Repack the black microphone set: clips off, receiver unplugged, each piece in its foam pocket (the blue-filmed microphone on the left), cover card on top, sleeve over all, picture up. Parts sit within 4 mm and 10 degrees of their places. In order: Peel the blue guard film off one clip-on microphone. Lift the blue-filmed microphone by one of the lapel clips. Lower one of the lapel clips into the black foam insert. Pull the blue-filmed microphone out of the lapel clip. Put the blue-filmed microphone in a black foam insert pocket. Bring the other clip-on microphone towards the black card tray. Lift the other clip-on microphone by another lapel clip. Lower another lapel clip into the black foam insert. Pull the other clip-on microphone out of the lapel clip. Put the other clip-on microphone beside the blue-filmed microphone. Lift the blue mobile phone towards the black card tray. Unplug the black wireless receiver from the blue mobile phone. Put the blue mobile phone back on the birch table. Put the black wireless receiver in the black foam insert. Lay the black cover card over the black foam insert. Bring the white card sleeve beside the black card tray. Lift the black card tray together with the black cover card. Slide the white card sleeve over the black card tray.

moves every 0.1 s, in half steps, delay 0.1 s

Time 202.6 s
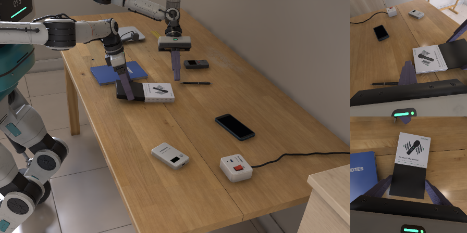C533 R469696591534594506518500402111e427610518 L514688607513570430402500481000e433624665

R503514503504500473500
R500508500504500484500
hold
hold
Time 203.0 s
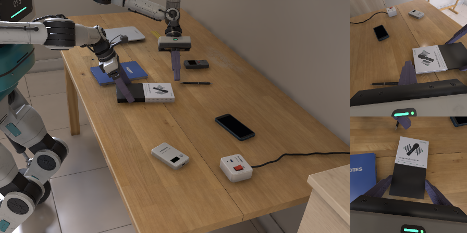C533 R469698592546588509518501402111e427609517 L514688607513570430402500481000e433624665

hold
L504522482
L505542463
L503546458
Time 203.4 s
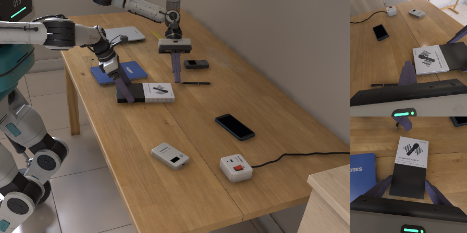C533 R469698592546588509518501402111e427609517 L515692604513570430402500482000e434625663

L501534467
L491520480
L484506490
R500502500 L482502496
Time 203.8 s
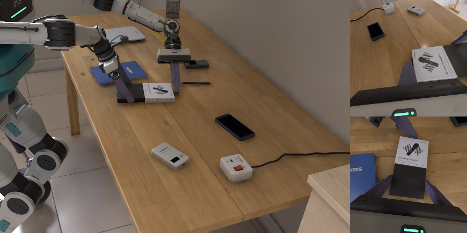C533 R470698592546588509518501402111e427609517 L513698598513570430402500481000e434628661

L482500496
R500502500 L480500497
R500502500 L477500497
L477500497
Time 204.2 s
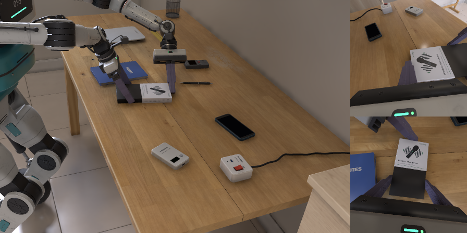C533 R470698592546588509518501402111e427610517 L509698597513570430402500481000e432628666

L477500497
L484500496
hold
hold
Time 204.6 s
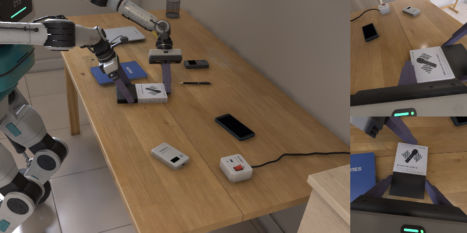C533 R470698592546588509518501402111e427610517 L506698596513570430402500481000e430627669

L500500500
R500500500499500499514
hold
R501500501500500500500
hold
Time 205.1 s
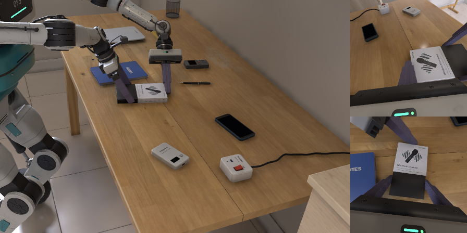C533 R470699592546588508518500402115e427610518 L506698596513570430402500481000e430627669

R493500499
R462496493501500499500
R431494488501500496500
R414500485500500494500e500484494
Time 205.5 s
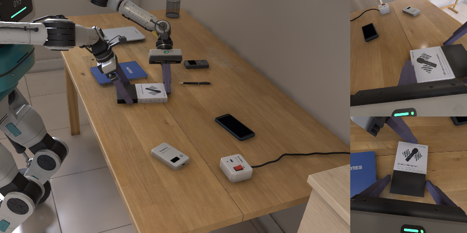C533 R464698591547588509518501402125e427608515 L506698596513570430402500481000e430627669

R419506485 Le504492499
R450504490499500499500
hold
hold
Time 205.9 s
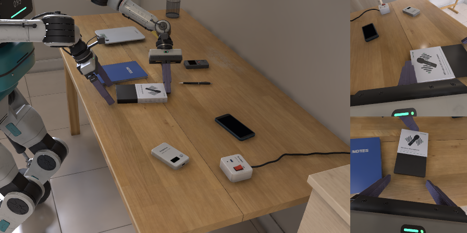C533 R451698588550586509518500402125e427606515 L506698596513570430402500481000e430626668

R500502500499500501460
R500500500500500500460
R500500500500500500460
hold
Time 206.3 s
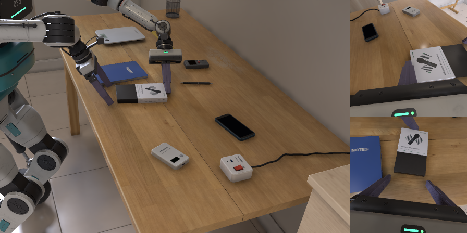C533 R450698588549587509518500402125e427606516 L506698596513570430402500481000e430626668

R500500500500500500460
R500500500500500500474
hold
hold
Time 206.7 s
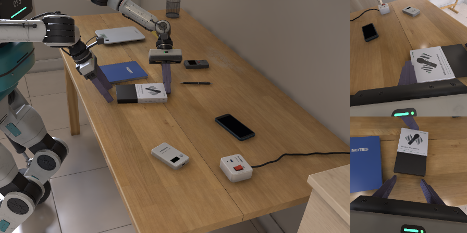C533 R450699588549587509518500402077e427606516 L506698596513570430402500481000e430626668

hold
hold
R501500501
R507500501 L490500499
R514500503 L479500496
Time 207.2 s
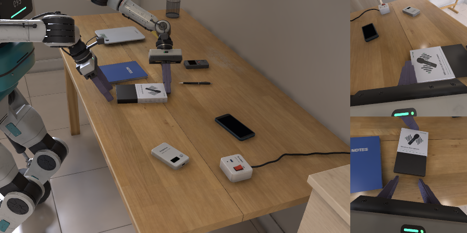C533 R451699588549587509518500402070e427606516 L505698596513570430402500481000e430626669

R514500503 L460500492
R509500503 L445500490
L439500490
R503500500 L442500490
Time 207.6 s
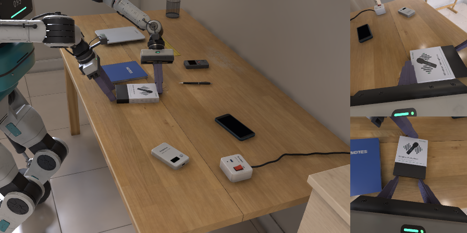C533 R453699589549587509518500402070e427607516 L496698595514570430402500481000e426625675

L455500492
L467500493
L479500496
L486500497
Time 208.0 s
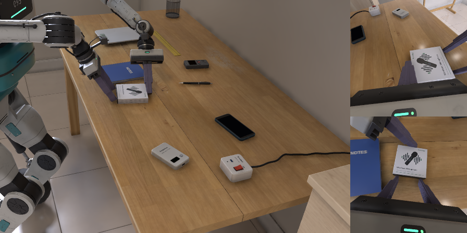C533 R453699589549587509518500402070e427607516 L487698593514570430402500481000e421623681

hold
hold
hold
R493494499 L507492504
R480482497 L517478514
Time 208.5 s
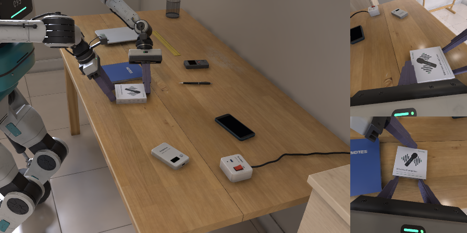C533 R453699589549587509518500402070e427606515 L486698593513570430402500481000e421622681

R469450495 L523444537
R465418493 L517416556500500500540
R462404493 L510402561500500500540
R466410495 L505408555501502501540
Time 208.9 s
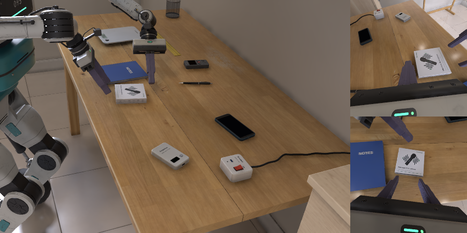C533 R446685587549586509518500402070e426597512 L490684602513570430402500481001e417616686

R479444496 L502444533501502501540
L501484510500500500526
hold
hold
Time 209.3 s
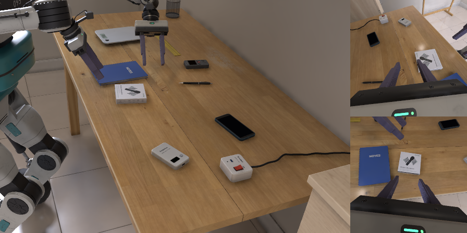C533 R443675587549587509518500402070e426593511 L490674608513571431402500482060e415614688

R500500500 L499500499
hold
hold
hold
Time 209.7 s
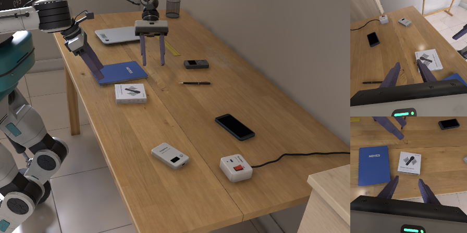C533 R443675587549587509518500402070e426593511 L490674608513571430402500482060e415614688

hold
hold
hold
hold
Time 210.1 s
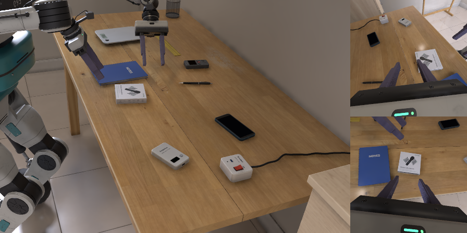C533 R443675587549587509518500402070e426593511 L490674608513571430402500482060e415614688

hold
hold
hold
hold
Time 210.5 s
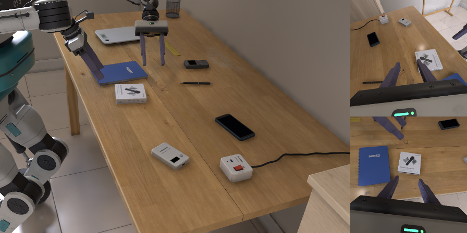C533 R443675587549587509518500402070e426593511 L490674608513571430402500482060e415614688

done
